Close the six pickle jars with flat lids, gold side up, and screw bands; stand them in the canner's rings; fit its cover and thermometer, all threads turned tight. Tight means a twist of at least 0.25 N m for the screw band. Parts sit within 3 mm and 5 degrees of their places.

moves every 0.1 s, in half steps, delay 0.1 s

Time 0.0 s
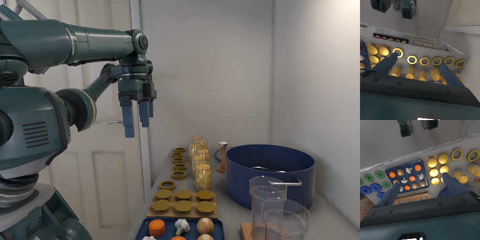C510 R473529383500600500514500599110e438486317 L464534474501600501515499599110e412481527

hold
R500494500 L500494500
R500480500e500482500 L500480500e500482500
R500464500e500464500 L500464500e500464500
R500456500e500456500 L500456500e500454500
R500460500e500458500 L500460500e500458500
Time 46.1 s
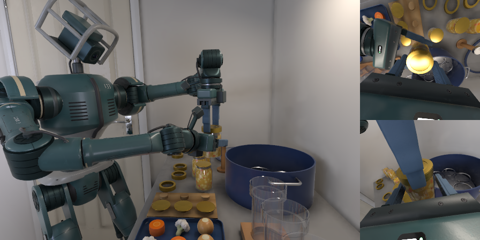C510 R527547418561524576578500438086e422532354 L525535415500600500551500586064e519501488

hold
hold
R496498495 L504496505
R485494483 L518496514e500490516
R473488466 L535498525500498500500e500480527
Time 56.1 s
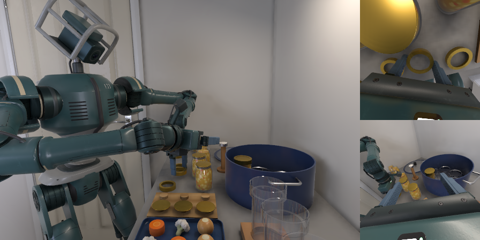C510 R515539401559524577579500439099e409528343 L497587462500600500438500421065e510518535

R495482488 L509394495501478502500
L516404491501456502500
L524434487501432502500
R500500500 L528464486503416500500e509484486
L531482484503410500500
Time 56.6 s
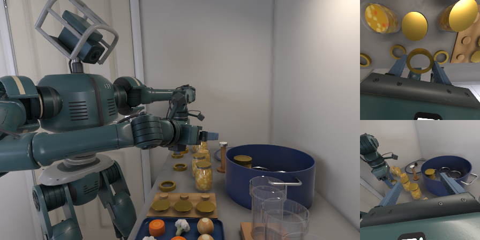C510 R514536400558524578580500440099e409527342 L502566460500600500480500402065e511512535

L531484484503408500500
L531484484500408500500
L532484485500408500500
L532484485502408499500
L529484485503410500500
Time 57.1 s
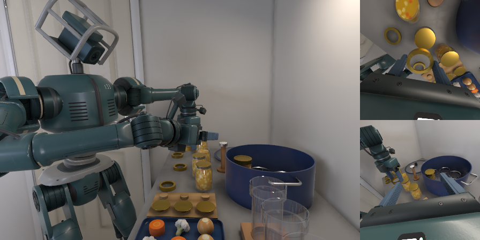C510 R514536400558524578580500440099e409527342 L510561456500600500561500420065e513511531

L524486487500426500500
L519490491500444500500e505492493
L510494496500470500500e503492495
L503498497500490500500
hold
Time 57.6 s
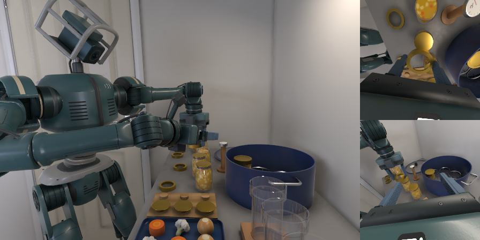C510 R514536400558524578580500440099e409527342 L514559454500600500588500453065e514510529

hold
L509514513
L518530530
L522546537
L522554534
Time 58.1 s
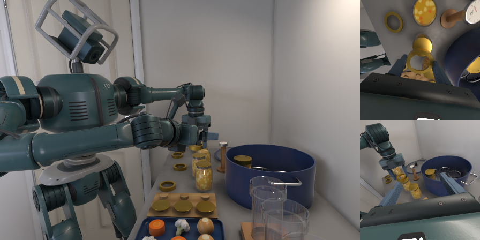C510 R514536400558524578580500440099e409527342 L517565458500600500588500452065e511511534

L514550522
L505540509
L500530500
L499524498
hold
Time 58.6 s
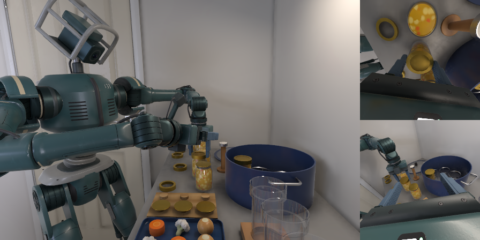C510 R514536400558524578580500440099e409527342 L519574461501600499588499452065e510513536

L498514501
hold
hold
L498512501501516502500
L498512501501534502500
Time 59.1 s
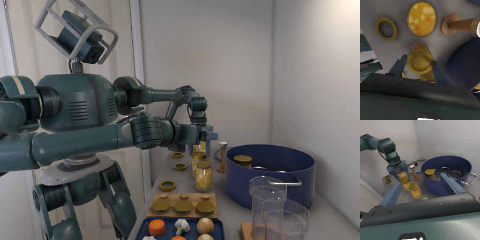C510 R514536400558524578580500440099e409527342 L519574461501600499586499449064e510514536

L498512501500556500500
L498512501500574500500
L498512501500592500500
L498512501500604500500e502496499
L498512501500610500500e502494499
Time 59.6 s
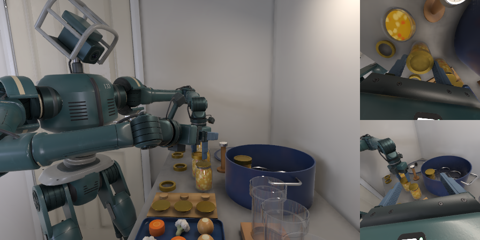C510 R514536400558524578580500440099e409527342 L519574461500600500532500405064e510513536

L498512501500612500500
L498512501499612498500
L498512501497612500500
L498512501498614501500
L498512501498614501500
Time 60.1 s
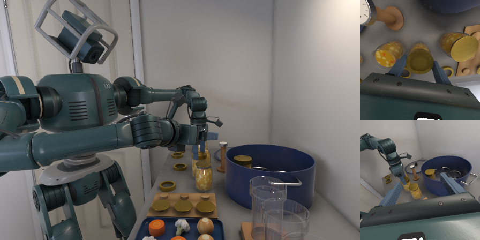C510 R514536400558524578580500440099e409527342 L519574461501600500436501423064e510513536

L498512501498612501500e500498503
L498512501498612501500e500498500
L500512503498612501500e500496500
L500512503498612501500
L500512503500612500500
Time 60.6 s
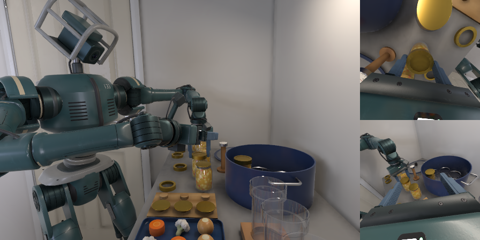C510 R514536400558524578580500440099e409527342 L519574461500600500401500514064e510512536

L500512503500612500500
L500512503499612498500
L500512503499612498500
L500512503497612500500
L500510503500612500500e502496499
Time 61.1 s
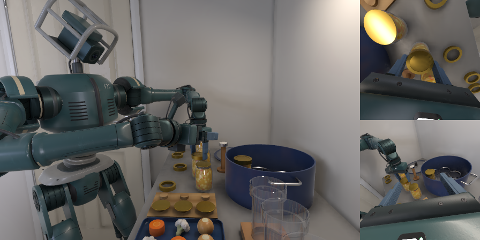C510 R514536400558524578580500440099e409527342 L519575461500600500459500591064e510513536

L500510503499612498500
L500510503497612500500
L500510503497612500500
L501510502498610501500
L500510500498598501500
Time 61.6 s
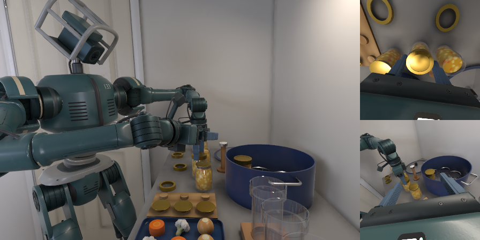C510 R514536400558524578580500440099e409527342 L519575461500600500556499583064e510513536

L500510500497582500500
L500510500497562500500
L498510501498544501500e500494500
L498510501500524503500
hold
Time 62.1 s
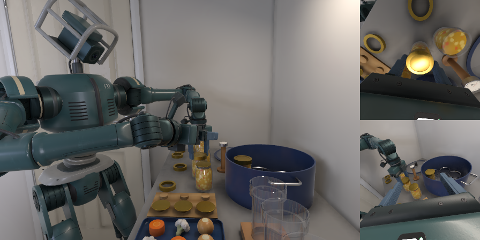C510 R514536400558524578580500440099e409527342 L519575461501600500589499546064e510512536

hold
hold
L498494501
L500476500
L502444499
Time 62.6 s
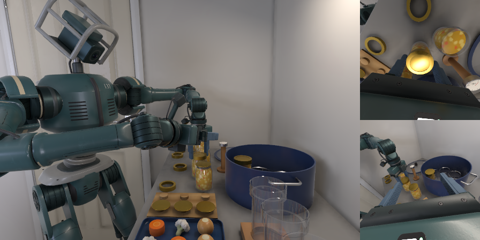C510 R514537400558524578580500440099e409527342 L519573461500600500589500545064e510511536

L500418497
L502402496499498498500
L502402490500490500500
L505414469500468500500
L508432445502442499500
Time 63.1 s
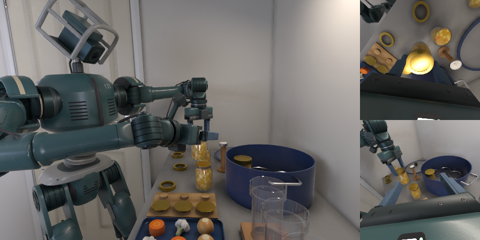C510 R514536400558524578580500440099e409527342 L519550458500600500584500555064e512506533

L512452428502424499500e530474428
L512468420500414500500e526470421
L513474417500408500500
R500502500 L513474417500406500500
R504516507 L514474416500408500500
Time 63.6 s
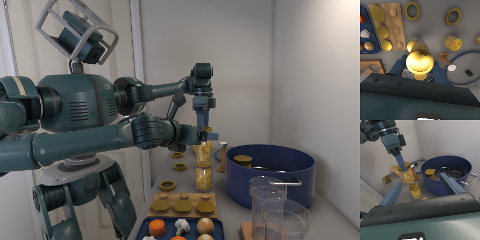C510 R514536400558524578580500440099e409527342 L522541438500600500521500598064e518500512

R512532516 L513476417500408500500
R527538537 L512476420502410499500
R540534555 L512476426502418499500
R544526562 L510480441500436500500e494478441
R542520557 L505486461499454498500
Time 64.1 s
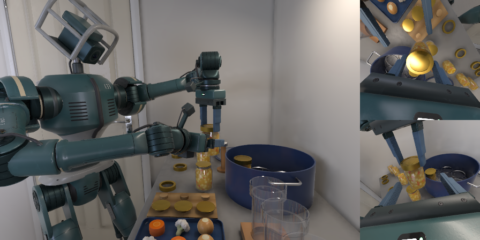C510 R522545410558524578580500441099e417532349 L525535418500600501448499586064e519495491

R534516548 L501492480499476498500
R527512537 L500496494
R516506521
hold
hold
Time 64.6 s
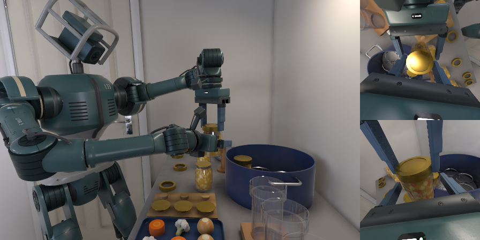C510 R528547418558524578580500440099e424533355 L525535415500600500439500579064e518494489

hold
hold
hold
R498500501500500500472
R498500501500500500460
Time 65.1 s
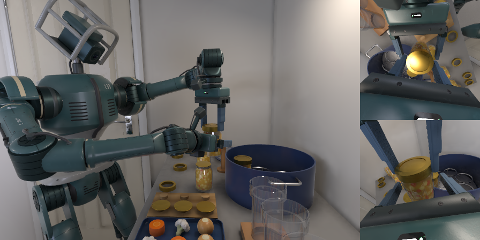C510 R528547418558524578580500440096e423533355 L525535415500600500439500580064e518494489

R498500501500500500460
hold
hold
hold
hold
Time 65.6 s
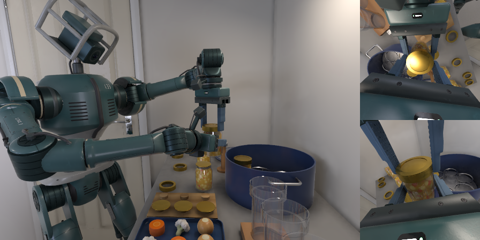C510 R527547419558524578580500440065e423533355 L525535415500600500439500580064e518494489

hold
hold
L500498500500518500500
L500498500500540500500
L498498501500566500500
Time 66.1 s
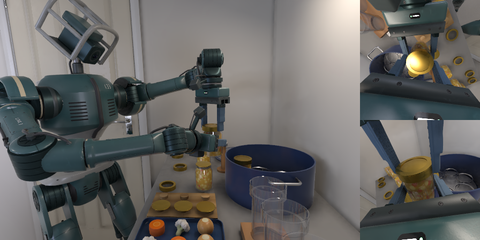C510 R528547419558524578580500440065e423533355 L525535415500600500451500587064e518494489

L498500501500586500500
L498500501500594500500
L500500500500594500500
L500500500500582500500
L500500500500566500500
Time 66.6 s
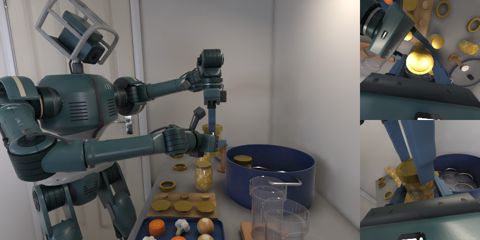C510 R528547418558524578580500440065e423533355 L525535415500600500528500596064e519496489

L498500501500548500500e500498500
L498500501500536500500
L497500500502524499500
L498500501
hold
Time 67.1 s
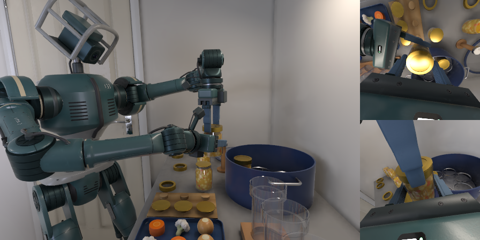C510 R528547418560524577579500438065e423533355 L525535415500600500550500586064e519496489

hold
R497498503500496500525
hold
hold
hold
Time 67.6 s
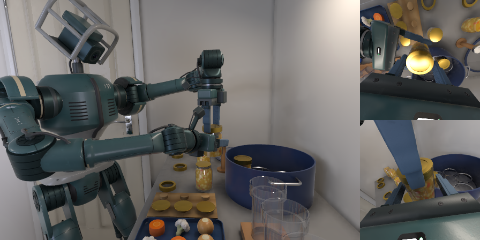C510 R528547419559524577580500440088e423533355 L525535415500600501553499585064e519496489

hold
hold
R493498492
R484494479
R470488460 L506496500
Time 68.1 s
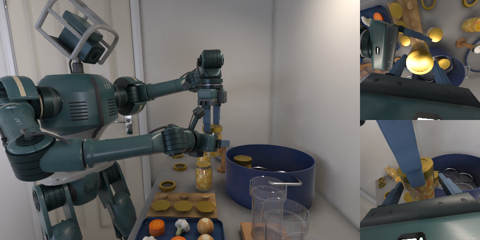C510 R526547417558524578580500440090e422533354 L525535415500600500552500585064e519496489

R458480443e456484456 L517496501
R456480440 L535498501500498500500
R463486452 L554498501500496500500
R478492472 L568498502499496498500
R491496489 L579498502499496498500
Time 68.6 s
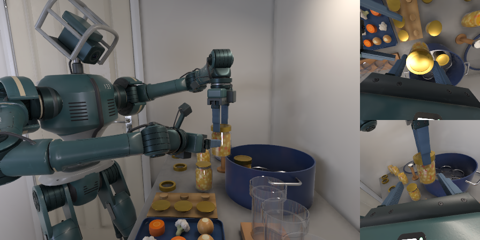C510 R517543404558524578580500440090e411530345 L536535415500600500550500586064e519497487

L581498504499496498500
L576496502499496498500
L562496501
L544496501502498499500
L524496500502498499500
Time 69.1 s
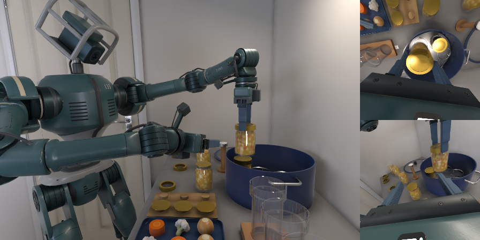C510 R517543404558524578580500440090e411530345 L554535416500600500548500588064e518497480

L510496499
hold
hold
hold
hold
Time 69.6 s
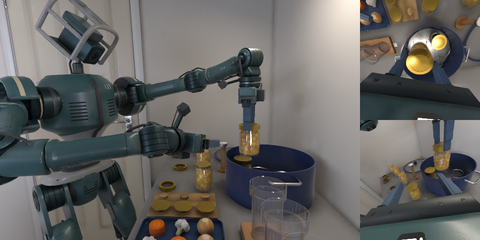C510 R517543404558524578580500440090e411530345 L555535416500600500547500588064e517496479

L498496501
hold
L498496501
hold
hold
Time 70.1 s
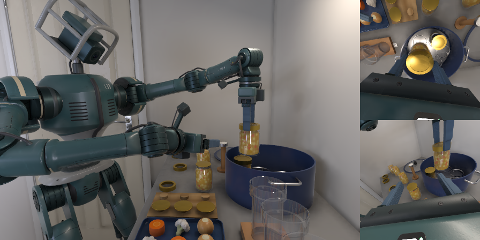C510 R517543404558524578580500440090e411530345 L555535416500600500547500588064e517496480

L496514498
L494532500
L496556501
L497572500
L497582500
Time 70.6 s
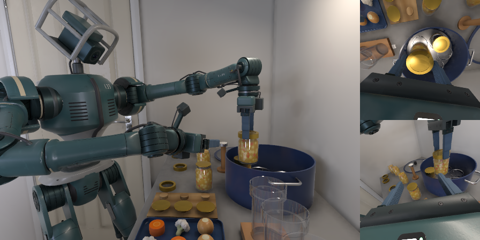C510 R517543404558524578580500440090e411530345 L554547416500600500547500588064e519502482

L497578500
L498566501
L500552503
L501538502
L500530500
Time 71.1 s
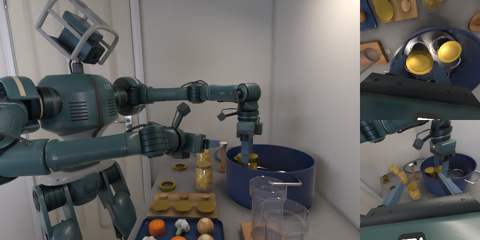C510 R517543404558524578580500440090e411530345 L555564416500600500547500588064e519510483

L497532500
L497534500
L500528500
L500520500
L500508500
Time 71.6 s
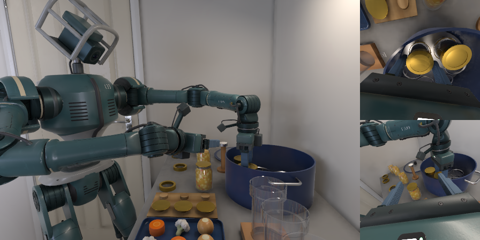C510 R517543404558524578580500440090e411530345 L554572416500600500547500588064e519513483

hold
hold
L500498500
L501496502
L503496500
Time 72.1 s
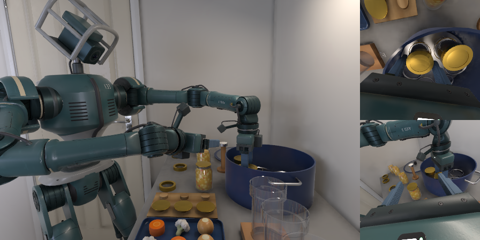C510 R517543404558524578580500440090e411530345 L554572416500600500547500588064e519513483

L503500500500500500510
L502502499500500500509
L499502498
hold
R499498498 L498496501
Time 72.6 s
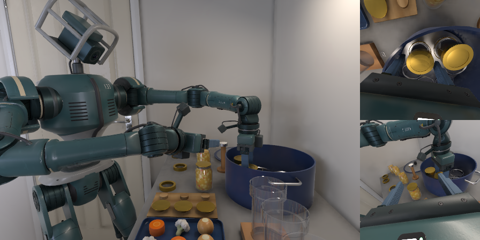C510 R517543404558524578580500440090e411530345 L555572416500600500547500588073e519514482

R494494490 L498480501
R484490479 L496456501500496500500e502472506
R475484466 L483428505500482500500
R469480458 L464414510498464501507
R471480464 L438442520498436501500
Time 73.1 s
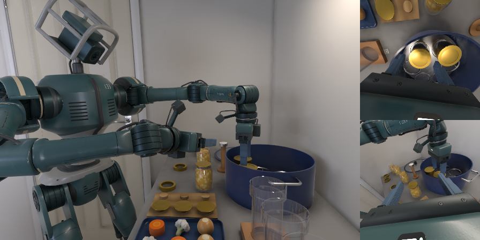C510 R512540397558524578580500440090e406529341 L551558417500600500535500594073e520506486

R480486475 L417480527501414502500
R491494487 L409506532503404503500
L407514531500402503500
L407520531500400503500
L407524531503400503500
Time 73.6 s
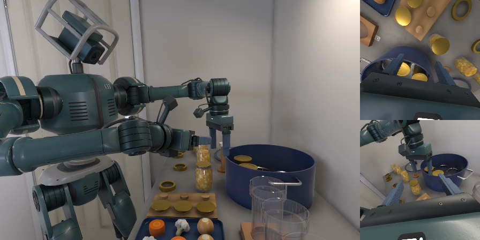C510 R509538394558524578580500440090e403528339 L528558425501600500453501588080e520506500

R500500500 L407526531503402503500
R500500500 L406528529501402502500e498504528
L406528532500400503500e497504521
L407526531501400504500e498506513
L407528531503400503500
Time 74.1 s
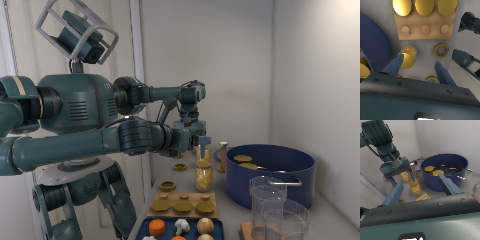C510 R509537394558524578580500440090e403528339 L504565433500600500402500518080e520508507

L412528530503404500500
L425522526501418502500
L443516520501438502500
L470508511501466502500
L490502504501488502500
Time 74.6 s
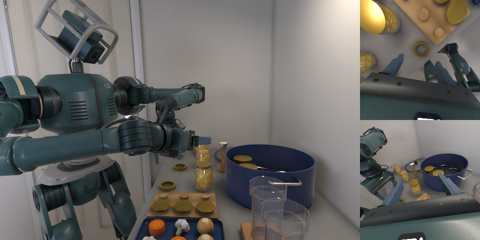C510 R509538394558524578580500440090e403528339 L487570439500600500410500456080e520511506

hold
hold
hold
hold
L502500499
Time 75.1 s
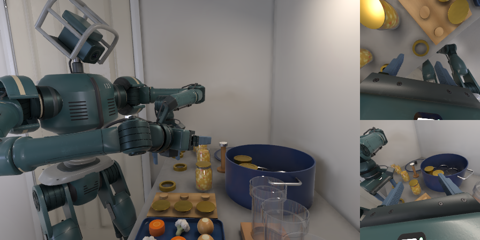C510 R509538394558524578580500440090e403528339 L486570439500600500411500455080e520511506

hold
L502502499
hold
L500500500
hold
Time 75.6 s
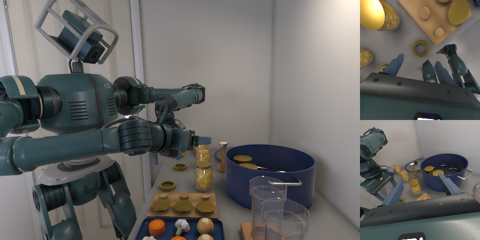C510 R509538394558524578580500440090e403528339 L487570439500600500411500455080e520511506

L500508500
L500526500
L497546500
L496564498e499524490
L496574498
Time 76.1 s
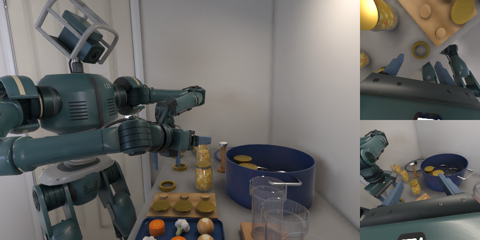C510 R509538394558524578580500440090e403528339 L486579438500600500411500455080e520515505

L499578498
L500570500
L500554500
L499534498
hold
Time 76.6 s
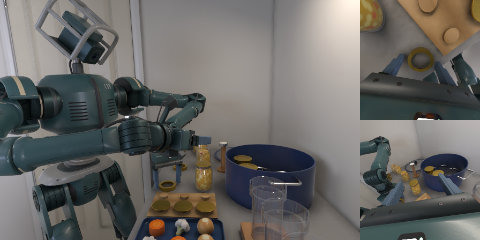C510 R509538394558524578580500440090e403528339 L486595438500600500411500455080e519523504

hold
hold
L500500500500500500476
L500500500
hold
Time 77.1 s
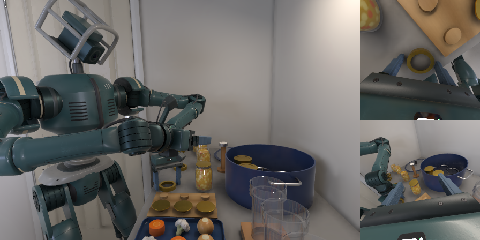C510 R509538394558524578580500440090e403528339 L486596438500600500411500455071e519523503

hold
hold
hold
hold
hold
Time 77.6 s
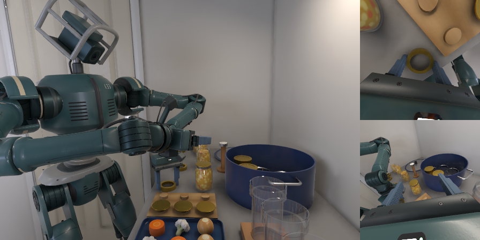C510 R509538394558524578580500440090e403528339 L486596438500600500411500455065e519523503

L500480500
L500454500
L502422499
L503400497500496500500e505446506
L512396495500476500500
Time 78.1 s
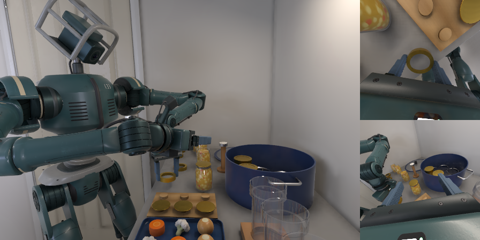C510 R509538394558524578580500440090e403528339 L486581438500600500411500454065e520516505

L523408493500452500500
L535440488503430500500
L541470486503416500500
L542484484503410500500
L545486485500408500500
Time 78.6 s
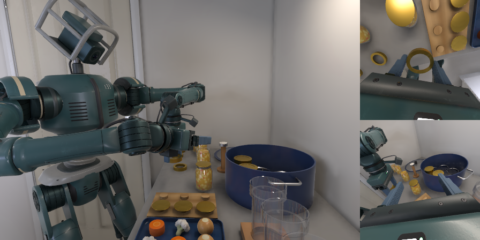C510 R509538394558524578580500440090e403528339 L495566435500600500456500410065e520509506

L545486485500408500500e500488503
L545486485502408499500
L544486483502410499500
L544486483502410499500
L545484485500408500500
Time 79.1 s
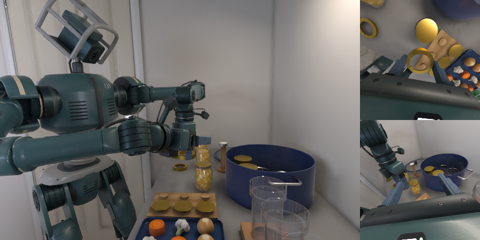C510 R509538394558524578580500440090e403528339 L507562431500600500538500408065e520507505

L543486486500410500500
L535488488501426502500
L526492490501446502500
L514496495502470499500
L504498499
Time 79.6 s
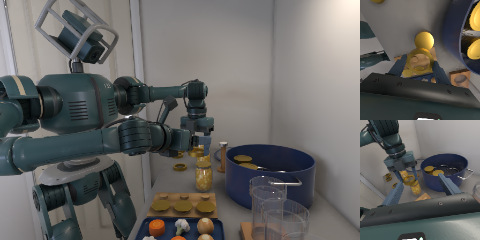C510 R509538394558524578580500440090e403528339 L515559428500600500583500445065e520507503

hold
L500500500500500500500
L501502502
L511514512
L520530525e497504527
